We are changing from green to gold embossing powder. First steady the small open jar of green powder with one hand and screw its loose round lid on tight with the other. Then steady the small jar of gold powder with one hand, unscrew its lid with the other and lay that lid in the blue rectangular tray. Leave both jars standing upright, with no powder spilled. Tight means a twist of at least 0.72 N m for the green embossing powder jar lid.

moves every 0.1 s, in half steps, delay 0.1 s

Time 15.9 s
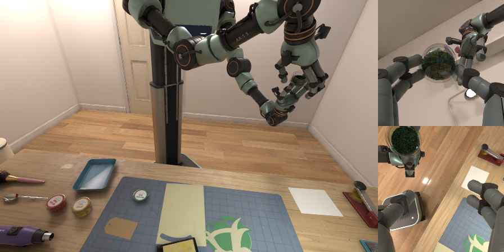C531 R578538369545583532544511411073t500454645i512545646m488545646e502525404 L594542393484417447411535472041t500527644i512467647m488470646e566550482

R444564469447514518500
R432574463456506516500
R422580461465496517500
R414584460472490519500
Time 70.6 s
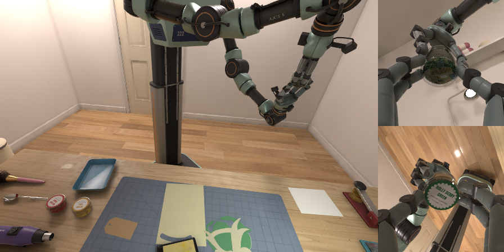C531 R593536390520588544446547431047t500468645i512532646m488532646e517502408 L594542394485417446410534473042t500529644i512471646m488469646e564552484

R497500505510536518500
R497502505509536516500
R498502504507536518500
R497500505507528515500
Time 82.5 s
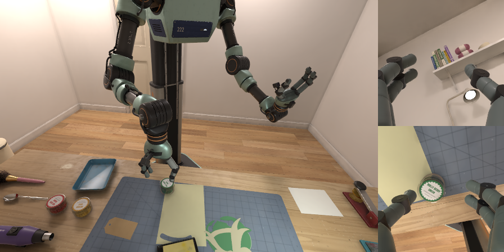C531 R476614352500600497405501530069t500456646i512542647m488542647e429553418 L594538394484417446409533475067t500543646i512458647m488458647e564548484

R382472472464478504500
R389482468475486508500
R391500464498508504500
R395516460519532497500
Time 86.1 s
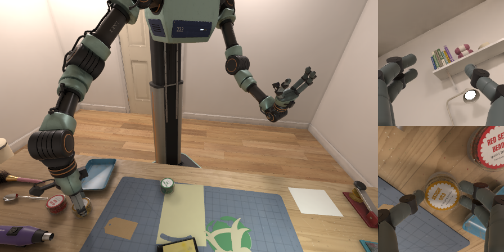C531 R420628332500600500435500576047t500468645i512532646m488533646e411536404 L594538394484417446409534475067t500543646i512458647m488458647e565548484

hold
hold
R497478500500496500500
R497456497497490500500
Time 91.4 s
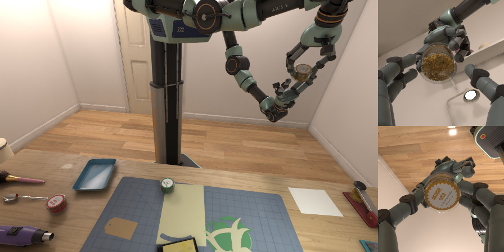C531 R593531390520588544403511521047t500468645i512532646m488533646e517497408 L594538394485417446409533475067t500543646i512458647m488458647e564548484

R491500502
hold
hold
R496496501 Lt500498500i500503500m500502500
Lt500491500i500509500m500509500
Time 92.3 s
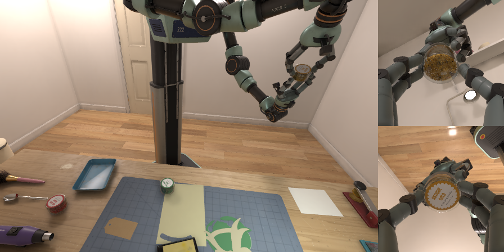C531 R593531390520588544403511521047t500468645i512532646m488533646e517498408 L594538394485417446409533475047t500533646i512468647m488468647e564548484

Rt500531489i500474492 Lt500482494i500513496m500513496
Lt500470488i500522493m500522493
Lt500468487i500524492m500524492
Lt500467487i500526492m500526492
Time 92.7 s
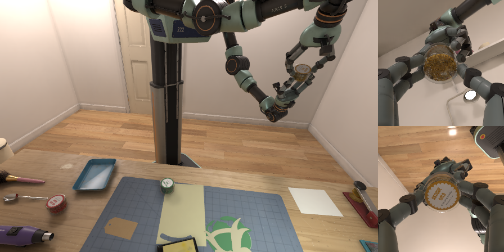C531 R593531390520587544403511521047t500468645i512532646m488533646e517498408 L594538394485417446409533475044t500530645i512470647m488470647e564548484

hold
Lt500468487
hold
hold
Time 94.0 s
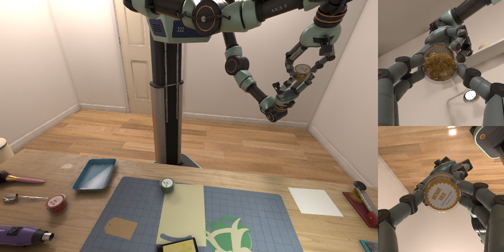C531 R593531390520587544403511521047t500468645i512532646m488533646e517498408 L594538395485417446409533474043t500530645i512470646m488470646e564548485

R495496504493472485500
R494496505493466482500 L497498503
R494496505493464482500
R495494507492464481500
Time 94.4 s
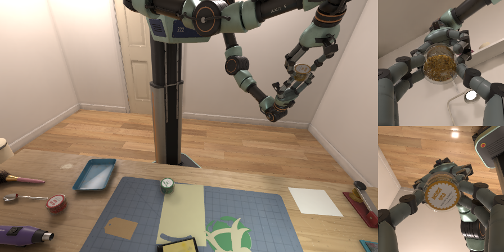C531 R592531390520587544402521502047t500468645i512532646m488533646e517498408 L594538395485417447410534473042t500530645i512471646m488470646e564548484

R494494508492462481500
R495494507492462481500
R495496504492462481500i500472492m500476493
R497496503490462479500
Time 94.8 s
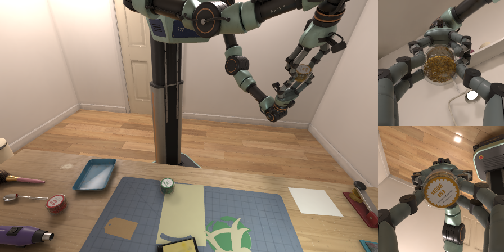C531 R592530391520587545409533476046t500468645i512533646m488530646e517499409 L594538395485417447410534472042t500529645i512471646m488470646e564548484

R497498500490462479500
R497498500492462481500
R499498498490464482500
R499498498494476487500
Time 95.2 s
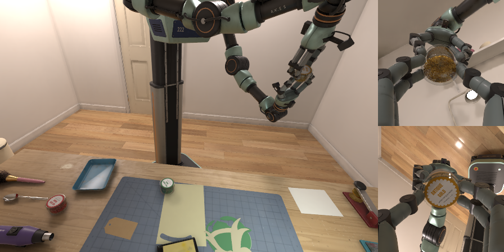C531 R592531391520587545423542452046t500469645i512533646m488530646e517499409 L594538394485417446410534473042t500529645i512471646m488470646e564548484

hold
L494496502500502500500
hold
hold
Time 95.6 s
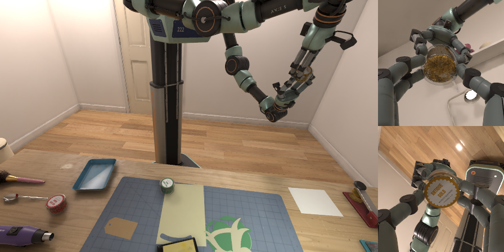C531 R592531390520587545429544446046t500469645i512533646m488530646e517498408 L594538394486417446409533474042t500529645i512471646m488470646e564548484

hold
hold
hold
R496496501490462479500
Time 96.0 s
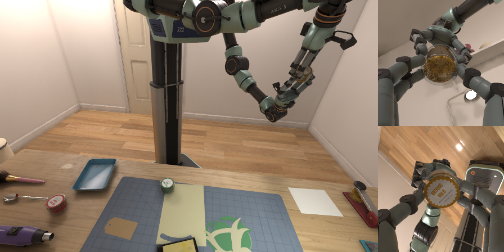C531 R592531390520587545429544446046t500469645i512533646m488530646e517498408 L594538394486417446409533474042t500529645i512471646m488470646e564548484

R494496500481422459500
R496498498477408451500
R496498498477408451500
R497498497478404450500
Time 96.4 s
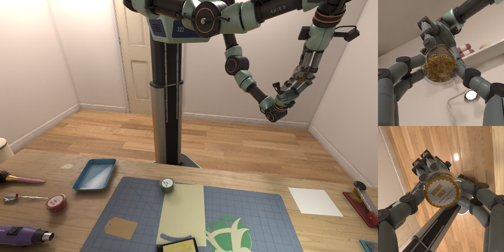C531 R592531390520587545472549417046t500469645i512533646m488530646e516499408 L594538394486417446409532474042t500529645i512471646m488470646e564548484

R497498497478404450500
R499496498478406450500
R499496498477408451500
R499496498477404449500
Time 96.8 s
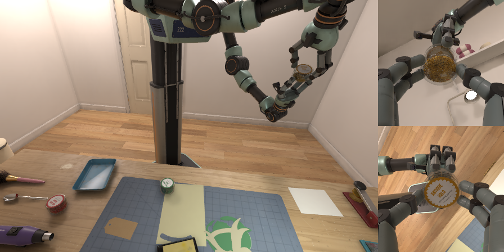C531 R592531389519587545559527423046t500468645i512533646m488530646e516498408 L594538394486417446409532474042t500529645i512471646m488470646e564548484

R500496500478404450500
R500496500478408450500
R500494500478406450500
R500494500478404450500
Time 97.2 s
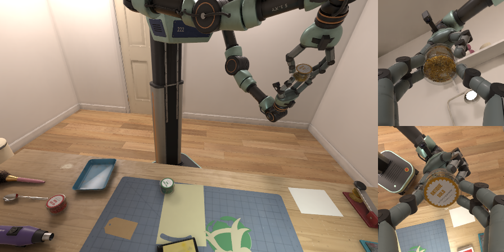C531 R592531389520587545598488482046t500468645i512533646m488530646e516496407 L594538394486417446409533474042t500529645i512471646m488470646e564548484

R498494501478406450500
R500494503478406450500
R500494503477406451500
R498494504477406451500
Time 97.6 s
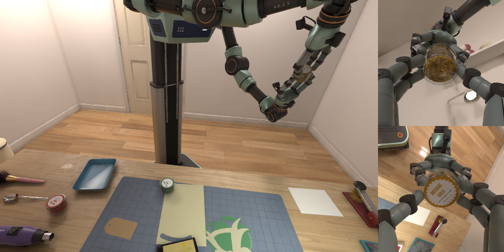C531 R593531388519587546575457551046t500468645i512532646m488530646e517493406 L594538394485417446409533474042t500529645i512471646m488470647e564548484

R497494505477404449500
R495494504478404450500
R495494504478406453500
R495494504477404451500
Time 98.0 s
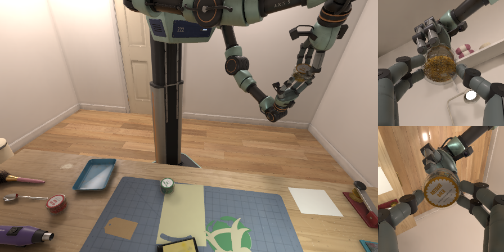C531 R593530389519587545504453588046t500468645i512533646m488530646e517492407 L594538394485417446409533474042t500529645i512471646m488470647e564548484

R495494504477406449500
R494494505478406450500
R493496504481414456500
R493492501487444472500
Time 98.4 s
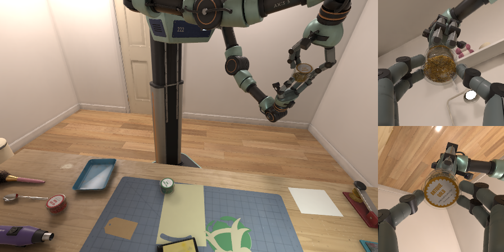C531 R593529389519588545431480569046t500468645i512533646m488530646e517494407 L594538394485417446409533474042t500529645i512471646m488470646e564548484

R493490498
hold
hold
R494498502
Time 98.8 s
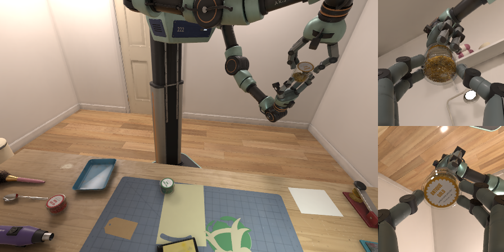C531 R593528389519588544419488558046t500468645i512533646m488530646e517492407 L594538394485417446409533474042t500529645i512471646m488470647e564548484

hold
hold
R489482491500504500500
R481470472503510503500
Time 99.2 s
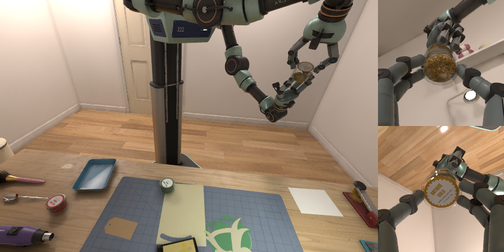C531 R593528388519588544420488558046t500468645i512533646m488530646e517492407 L594538394485417446409533474042t500529645i512471646m488470647e564548484

R465482440505528509500
R453504420505542512500
R455526428497536505500
R463538447486524499500
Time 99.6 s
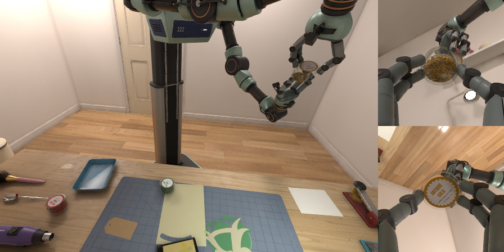C531 R586526374523588541436482575046t500468645i512533646m488530646e513490400 L594538394485417446409533474042t500529645i512471646m488470647e564548484

R469542461479518497500
R473544462470518499500
R468560459456528506500
R458570454447534511500
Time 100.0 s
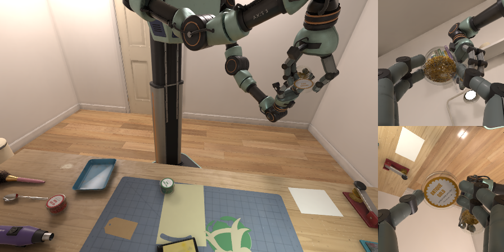C531 R580537363529594520448498586046t500468645i512533646m488530646e508508402 L594538394485417446409533474042t500529645i512471646m488470647e564548484

R447582450452536512500
R439590447461532507500
R431598446475524498500
R421598447486518493500
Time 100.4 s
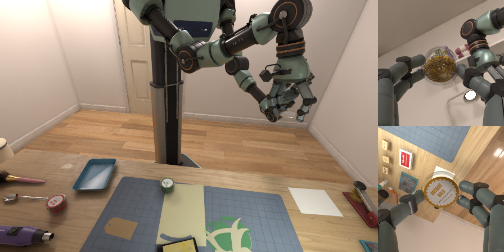C531 R570553353524596485468523592046t500468645i512533646m488530646e504528413 L594538395485417446409533474042t500529645i512471646m488470647e564548484

R415596449490514495500
R410594453493512498500
R410588459497510500500
R406584464497510503500
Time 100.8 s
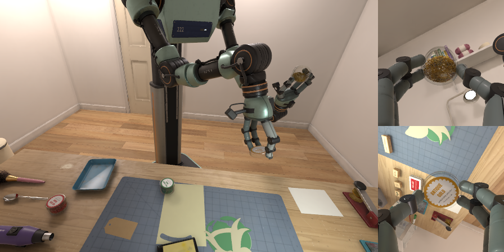C531 R549577340524593474481531593046t500468645i512533646m488530646e488543414 L594538394485417446409533474042t500529645i512471646m488470647e564548484

R398584466498510504500i500472491m500478493
R392574469498508504500
R383560474498508507500
R377544479498508507500
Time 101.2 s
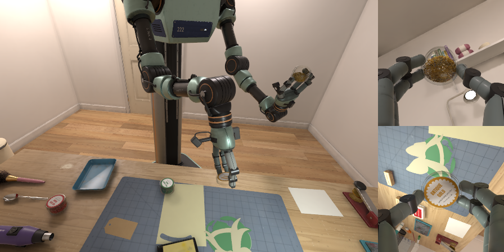C531 R526594332519594471486532594046t500468645i512533646m488530646e470550412 L594538394485417446409533474042t500529645i512471646m488470647e564548484

R371524481498506507500
R368508484499504508500
R363500488498504510500
R362498492498502510500
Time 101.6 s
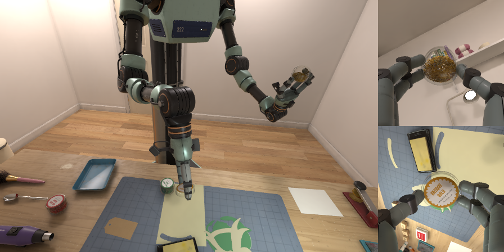C531 R497599327512594469488532594046t500468645i512533646m488530646e448552411 L594538394485417446409533474042t500529645i512471646m488470647e564548484

R366498496499498511500
R362498499500496513500
R364498503500496513500
R368498505502496512500
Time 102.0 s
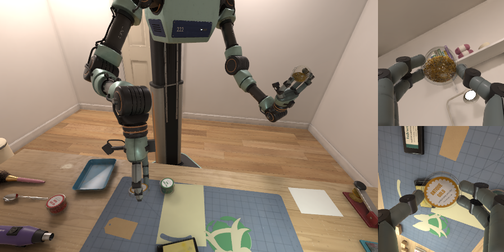C531 R467599326505595469484532593046t500468645i512533646m488530646e421545409 L594538394485417446409533474042t500529645i512471646m488470647e564548484

R367498508506498510500
R366498512512506508500
R362500517521516503500
R366504528524524498500
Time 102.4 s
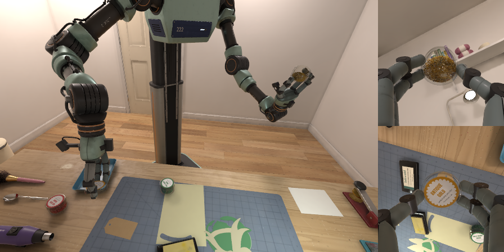C531 R437600328498597475484524596046t500468645i512533646m488530646e398527407 L593538394485417446409533474042t500529645i512471646m488470647e564548484

R374506544527530495500
R401512566529530491500
R447524595532530488500
R484536616534526487500
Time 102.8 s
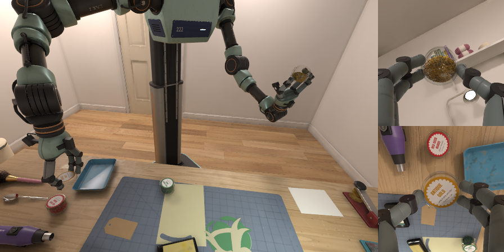C531 R413603339499600496506504600046t500468645i512533646m488530646e387503403 L593538394485417446409533474042t500529645i512471646m488470647e564548484

R503546621529514488500
R507554607516500494500
R502560582496480501500
R499552551482466507500
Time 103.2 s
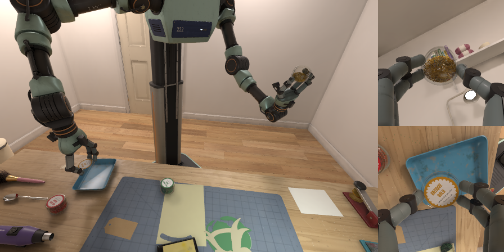C531 R413615363505599512511488599046t500468645i512533646m488530646e384499405 L594538394485417446409533474042t500529645i512471646m488470647e564548484

R506538529482468507500
R512524514485480505500
R508510506491490502500
hold
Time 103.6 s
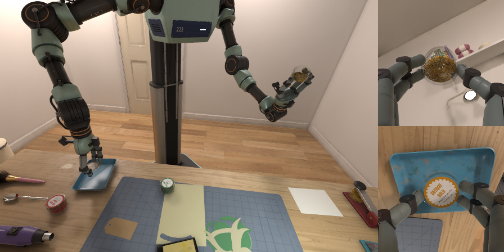C531 R414623368500600500492500600046t500468645i512533646m488530646e382508414 L593538394485417446409533474042t500529645i512471646m488470647e564548484

hold
hold
hold
hold
R504496505
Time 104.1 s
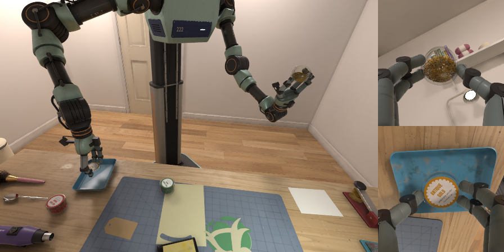C531 R414623368500600500491500600046t500468645i512533646m488530646e382508415 L593538394485417446409533474042t500529645i512471646m488470647e564548484

hold
hold
R499512498500508500500
R497528497500516500500
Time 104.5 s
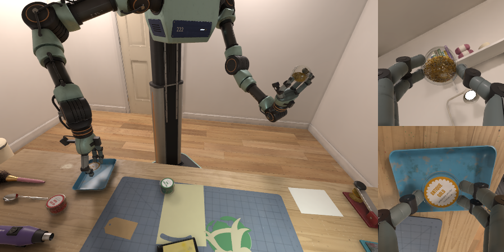C531 R415623368500600500492500600046t500468645i512533646m488530646e382508415 L594538394485417446409533474042t500529645i512471646m488470647e564548484

R500534500500518500500
R503532503500514500500
R504524505500510500500
R504516505500506500500
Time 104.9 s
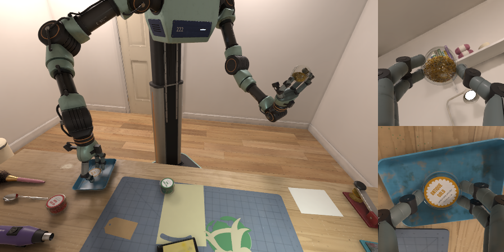C531 R415631368500600501504499600046t500468645i512533646m488530646e385521421 L593538394485417446409533474042t500529645i512471646m488470647e564548484

R501506504498504501500
R500500503
hold
hold
Rt500516496i500485496m500488497
